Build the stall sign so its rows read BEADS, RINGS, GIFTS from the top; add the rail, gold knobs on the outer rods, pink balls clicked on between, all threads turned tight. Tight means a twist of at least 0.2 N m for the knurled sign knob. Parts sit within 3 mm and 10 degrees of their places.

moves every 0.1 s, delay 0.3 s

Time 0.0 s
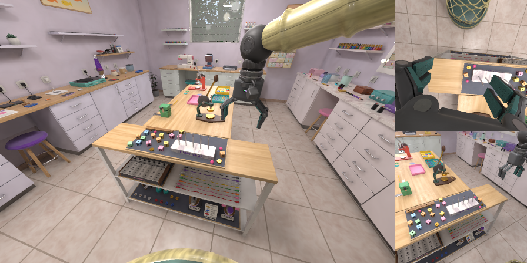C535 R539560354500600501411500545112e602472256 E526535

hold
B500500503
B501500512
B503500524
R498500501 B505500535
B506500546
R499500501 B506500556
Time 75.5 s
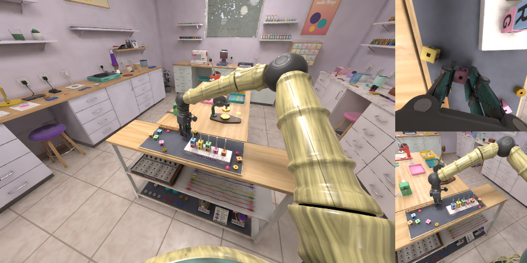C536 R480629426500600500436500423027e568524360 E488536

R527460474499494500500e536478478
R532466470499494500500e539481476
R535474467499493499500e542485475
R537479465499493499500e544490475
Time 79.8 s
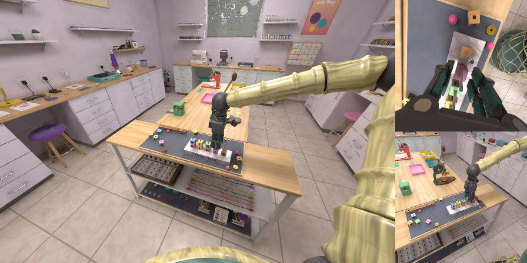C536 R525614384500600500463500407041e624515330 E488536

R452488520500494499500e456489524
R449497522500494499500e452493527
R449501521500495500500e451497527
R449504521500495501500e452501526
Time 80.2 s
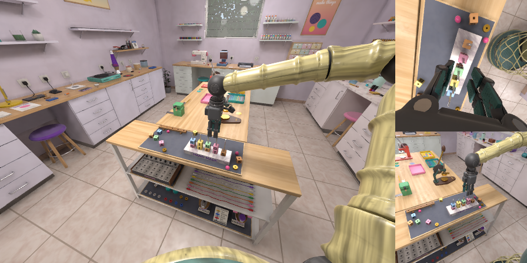C536 R518598388499600500467500406041e618509331 E488536

R448506522501495501500e451504525
R448507522501496501500e451506523
R448508521501496501500e450508522
R449509521501495500500e451511520
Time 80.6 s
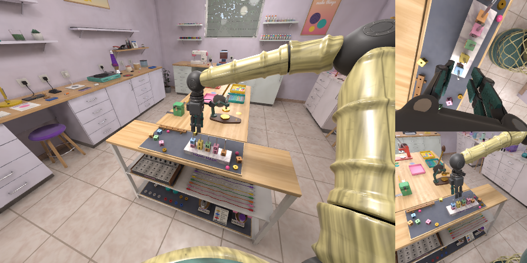C536 R496598397500600499475499403041e597508342 E488536

R449510521501495500500
R450512521500496501500
R450512521500496501500e451518516
R450513522501496501500e450521515
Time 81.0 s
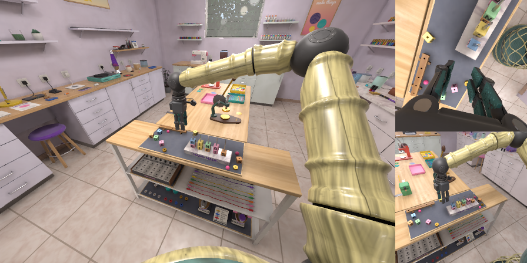C536 R474601406501600500482500402041e576511352 E488536

R451515521501496500500e450523512
R451516521501495500500e449525510
R451518521501495501500e449527508
R452520520501496501500e449530506
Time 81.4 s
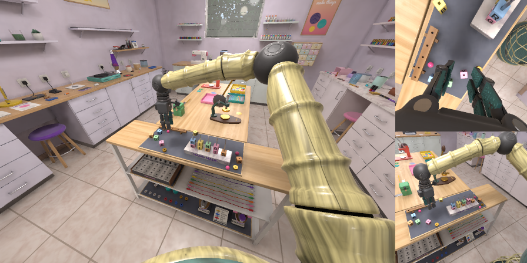C536 R452606416500600499488499401041e553519359 E488536

R455523519501495501500e451532504
R461525517502495500500e456532502
R474523512502496500500
R486519507
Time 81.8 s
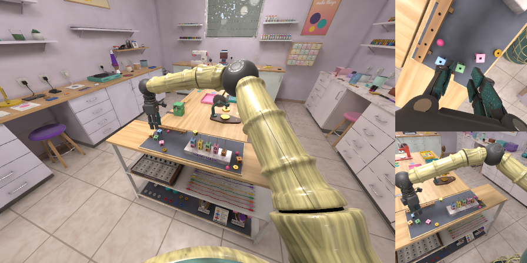C536 R432613425500600499495499400041e531531363 E488536

R495511503501499501500
R499505501
hold
hold
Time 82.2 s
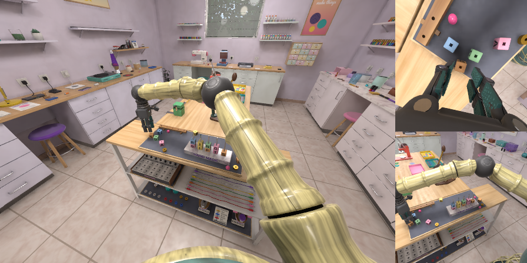C536 R420622430501600499501499400041e516542363 E488536

hold
R500509500
R500518500
R500522500
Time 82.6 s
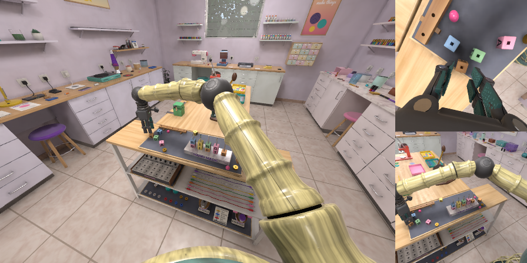C536 R419624430500600500501500400041e516543364 E488536

R501518500
R501511499
R500506499
hold
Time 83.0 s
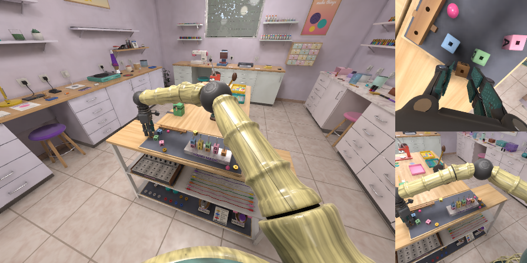C536 R419631430500600500501500400041e516546364 E488536

R500501500
R500500500500499500460
hold
hold
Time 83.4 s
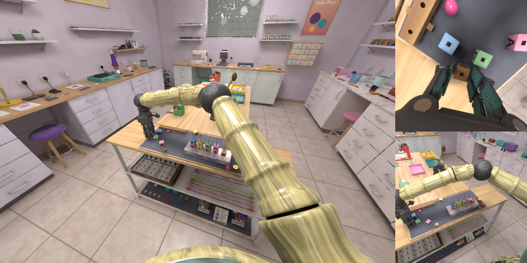C536 R419634430500600500501500400041e516547365 E488536

hold
hold
hold
R501489499500501500500
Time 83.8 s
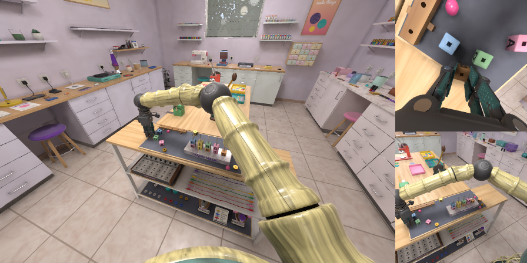C536 R419634430500600500502500400027e515547365 E488536

R503477499e506488498
R511465495500502500500e516479498
R522461491500504500500e527470498
R532463487500504500500e538466497
R539468484499504500500e544467496
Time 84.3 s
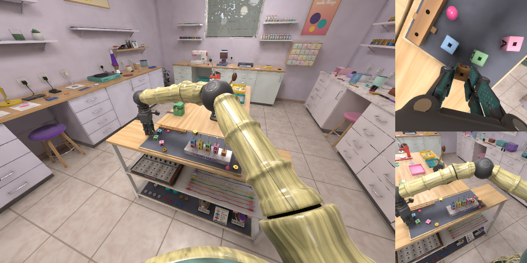C536 R420627430500600500501500400027e517544364 E488536

R544473482499504499500e547468494
R546476481499504499500e548471493
R547479480499504499500e549474491
R547482480499504500500e549477490
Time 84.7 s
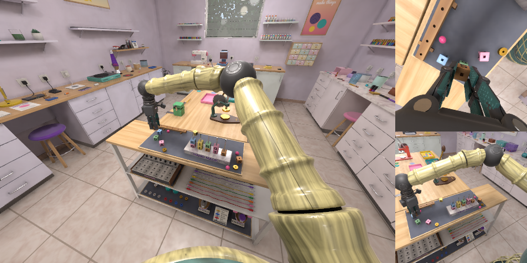C536 R434612424499600501494501400027e532530363 E488536

R548483480499505500500e550479488
R549484479499505499500e549481486
R549486479499504499500
R549487479499504499500
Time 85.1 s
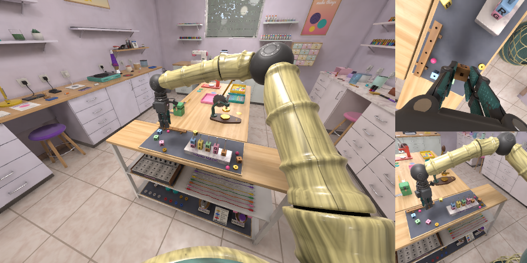C536 R454604415499600501488501401027e554518359 E488536

R550489479499504499500e548488482
R550489479499504500500e550492481
R550491479499504500500e549493479
R550491479499504499500e547494477
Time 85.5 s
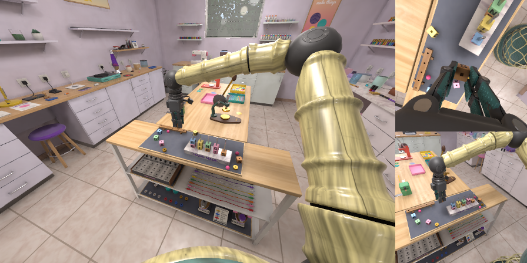C536 R475598406500600501482501402027e575510351 E488536

R550492479499504499500e547497476
R550493479499504499500e547500475
R550495479500505499500e547502474
R550497479500505499500e547504472
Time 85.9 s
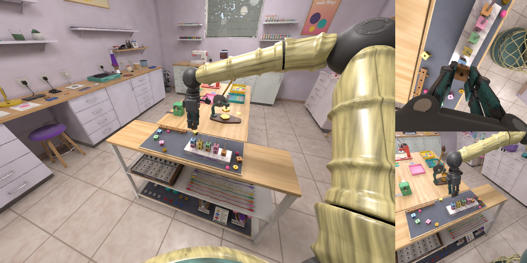C536 R497594397499600500476500403027e596507342 E488536

R548499480499505499500e544507473
R544501482499505499500e540510474
R532505487499504499500
R521508491499503499500
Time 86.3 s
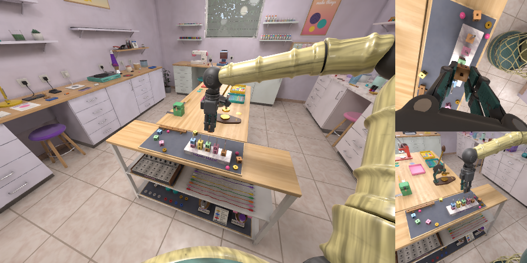C536 R518592388499600501469501405027e617508330 E488536

R509507496500502499500
R503505499
R500503500
hold
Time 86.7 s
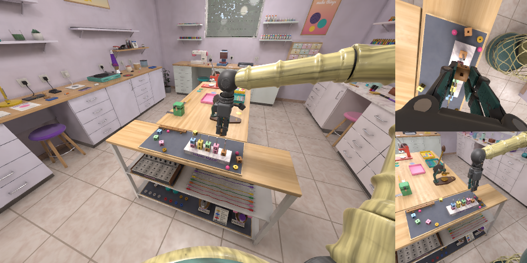C536 R530594382500600500464500407027e630511322 E488536

hold
hold
R505504497
R510508495
R510509495
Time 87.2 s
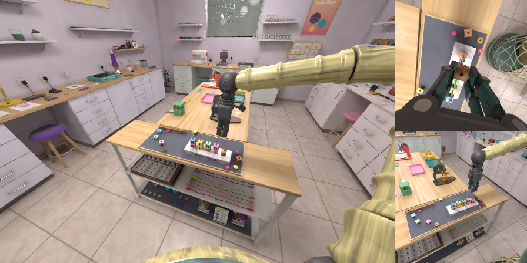C536 R531595383500600500464500407027e631512322 E488536

R506508497
R501510499
R500512500
R500516500e501507506
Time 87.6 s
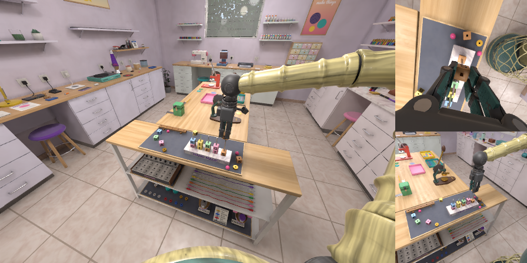C536 R533597381500600500464500407027e633513320 E488536

R500522499e501510507
R499528500e499510509
R499531500
R500528500
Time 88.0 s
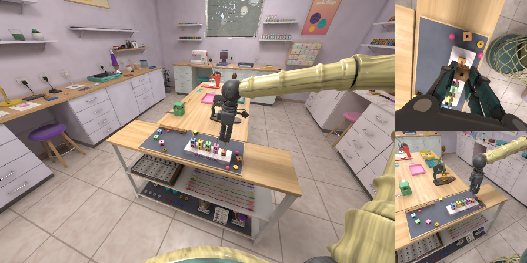C536 R535604381500600500464500407027e634516322 E488536

R500521499
R500512499
R499506500500500500510
R499502500500501500509
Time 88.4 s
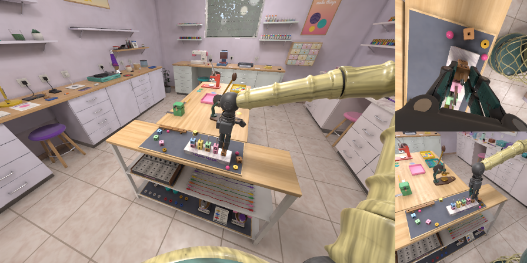C536 R534616381500600500464500407027e633519325 E488536

hold
R500500500500500500500
hold
hold
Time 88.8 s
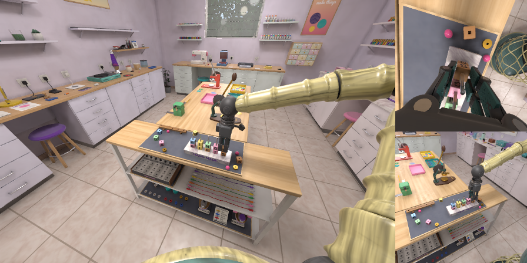C536 R534620381500600500463500407037e632520327 E488536

R499489499500500500504
R499478499e504496493
R500465500e505493490
R499458501e502488489
R493458510500503500500e492484495
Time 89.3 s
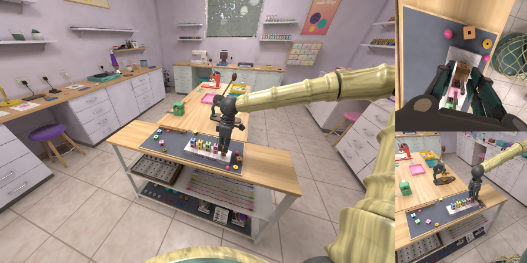C536 R534619381500600500463500407040e633520326 E488536

R485466520500506500500e481484505
R477484530500507499500e470486517
R473499538500508500500e463491526
R471508541500508500500e460496530
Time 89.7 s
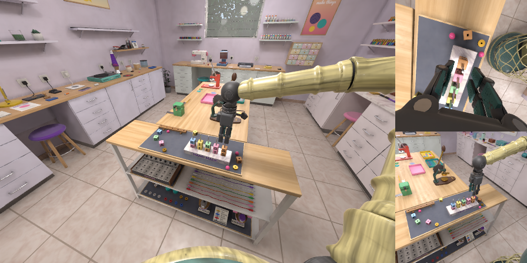C536 R533602383500600500461500408041e633515322 E488536

R471513541500507500500e460501530
R471516540501506500500e461505529
R471518540501507500500e461507528
R472519539501507500500e462509527
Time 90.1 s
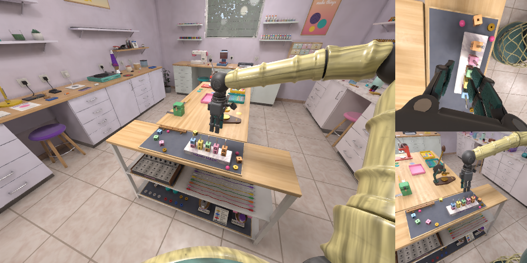C536 R523599398500600499451500413041e618511332 E488536

R473521538501507501500e463512526
R474523537501507501500e463515525
R474525537501507500500e463518524
R475526535501506500500
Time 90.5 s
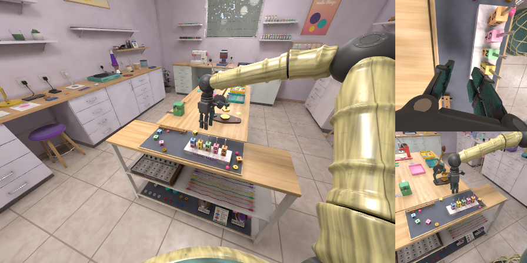C536 R511606415501600499443500418041e601514345 E488536

R479526529501506500500
R487522520501505500500
R493517511501504500500
R497510505
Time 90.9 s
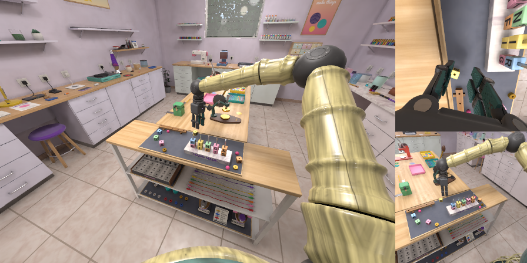C536 R500616431500600499435499424041e584521355 E488536

R499504501
R500501500
hold
hold
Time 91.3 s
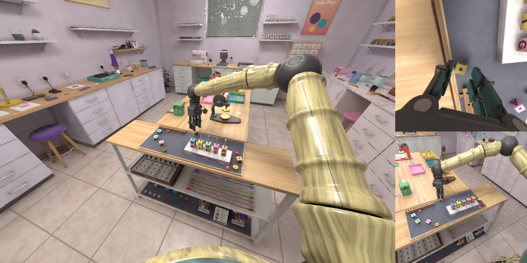C536 R496624437500600499431500428041e577525359 E488536

R500509499500501500500
R500518499e501509504
R499521500e501512505
R500519500
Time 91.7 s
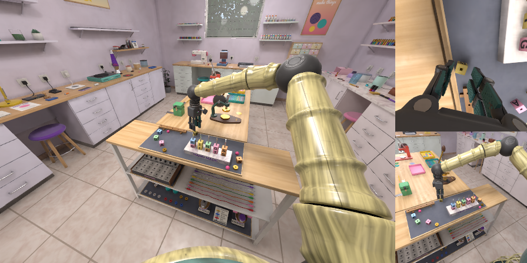C536 R496624437500600500430500428041e577525359 E488536

R500512500
R499506499
hold
R500501500
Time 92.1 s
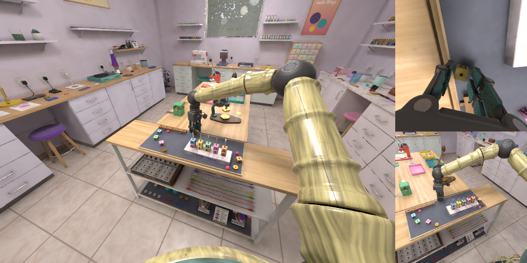C536 R496633437500600499430500429041e577530361 E488536

R500500500501500500460
hold
R500500500500500500500
R500500500
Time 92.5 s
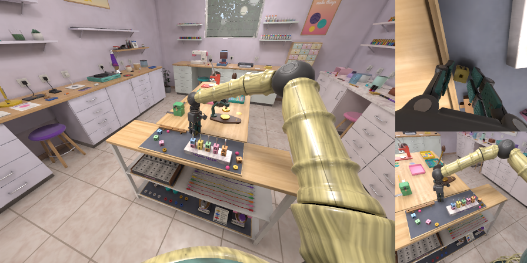C536 R496634437500600500430500429041e576530362 E488536

hold
hold
R499490498500499500500
R499480495500498500500
R498469489500496500500e508485491
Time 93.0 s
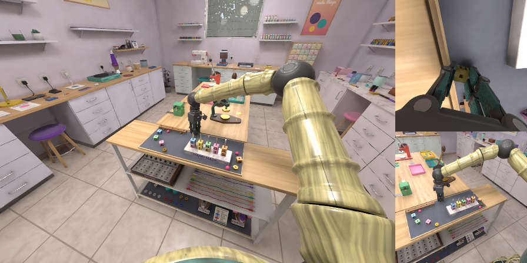C536 R496634437500600500430500429027e577530362 E488536

R497462483500494500500e511482489
R496460476500492500500e512478486
R495460471499492500500e512476484
R494462468499492500500e512478484
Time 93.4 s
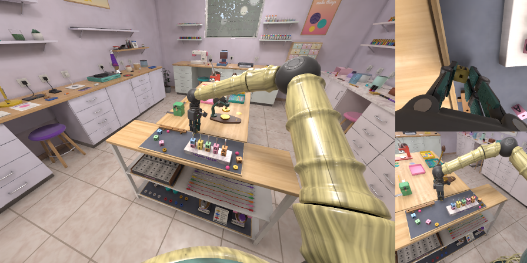C536 R495626435500600500432500426027e578526359 E488536

R494464466499491500500e512479484
R494467464499490500500e512480484
R494469462500490500500e511481484
R493474462500490499500e510484486
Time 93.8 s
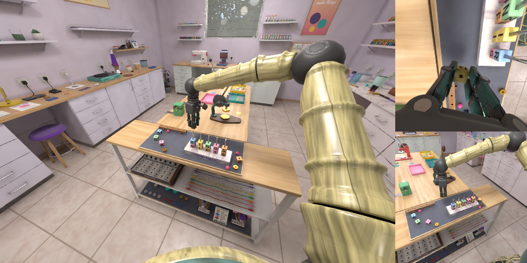C536 R493609423500600501441500419027e584516353 E488536

R494480465499490499500
R495490474499492500500
R497499484499494500500
R499503493
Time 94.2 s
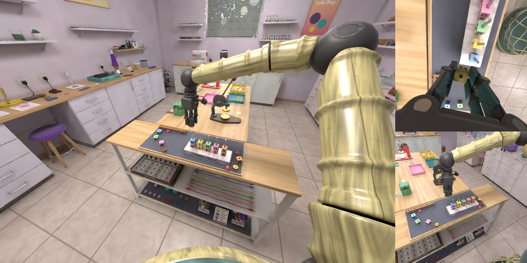C536 R490596407500600501454501411027e589508346 E488536

R499504498499499500500
R499503500
hold
hold
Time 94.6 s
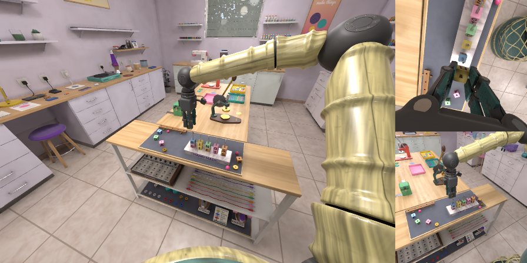C536 R489594399500600500463500407027e590505343 E488536

R500500499
hold
hold
R506503498
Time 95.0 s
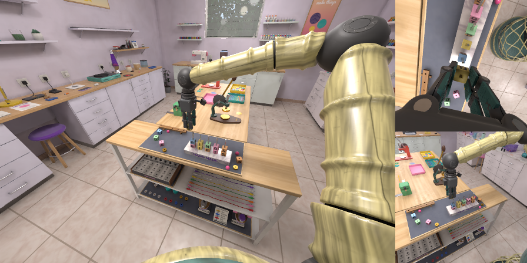C536 R489595399500600500463500407027e590506344 E488536

R512506496500499500500
R511508496
R505509497e507506501
R501511499
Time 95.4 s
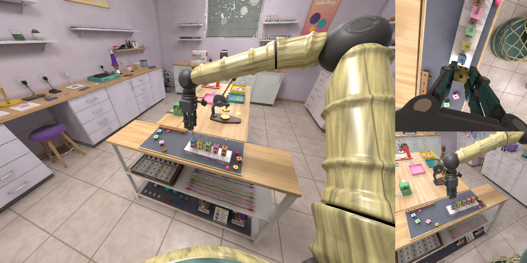C536 R491596398500600500463500407027e591506343 E488536

R500512500
R500517500
R500522499
R500523500
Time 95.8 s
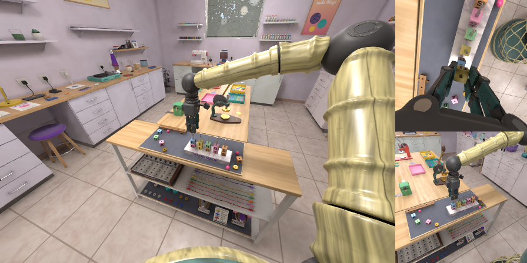C536 R493600397500600500464500407027e594508344 E488536

R500519500e500508506
R500513499
R500507499500500500510
R500502500500500500509
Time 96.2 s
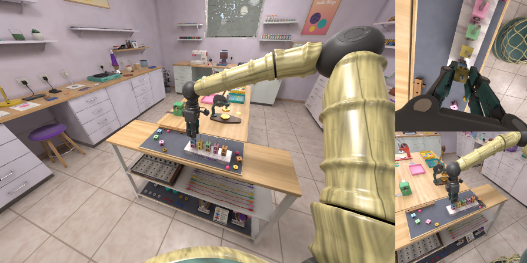C536 R493609397500600500464500407027e593510346 E488536

R500500500
hold
hold
hold
